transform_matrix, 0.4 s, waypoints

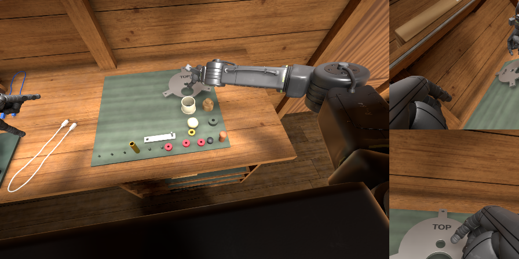R 640 -73 937, 20 51 -84, 93 -36 0, 26, tips 12 13 104, 13 66 106, 6 37 62, -8 34 55, -18 33 50. L 419 359 1102, 37 -21 -91, -79 45 -42, 61, tips 13 11 103, 13 -89 104, 5 -37 63, -9 -33 56, -18 -33 50. Base. Camera 120 -13 1445, 49 -7 -87, -15 -99 0
right matrix: 0.303 0.933 0.196 0.640 0.780 -0.361 0.511 -0.073 0.547 -0.002 -0.837 0.937; gripper: 0.026; thumb: 0.012 0.013 0.104; index: 0.013 0.066 0.106; middle: 0.006 0.037 0.062; ring: -0.008 0.034 0.055; little: -0.018 0.033 0.050
left matrix: -0.498 -0.787 0.365 0.419 -0.867 0.451 -0.210 0.359 0.000 -0.421 -0.907 1.102; gripper: 0.061; thumb: 0.013 0.011 0.103; index: 0.013 -0.089 0.104; middle: 0.005 -0.037 0.063; ring: -0.009 -0.033 0.056; little: -0.018 -0.033 0.050
base: 0.000 0.000 0.000

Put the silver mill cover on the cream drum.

right matrix: 0.303 0.933 0.196 0.640 0.782 -0.361 0.508 -0.070 0.545 -0.001 -0.839 0.938; thumb: 0.013 0.013 0.104; little: -0.018 0.033 0.049
left matrix: -0.498 -0.786 0.366 0.419 -0.867 0.451 -0.212 0.362 0.002 -0.423 -0.906 1.101; gripper: 0.060; thumb: 0.013 0.010 0.103; middle: 0.005 -0.037 0.062
base: 0.001 -0.008 -0.003
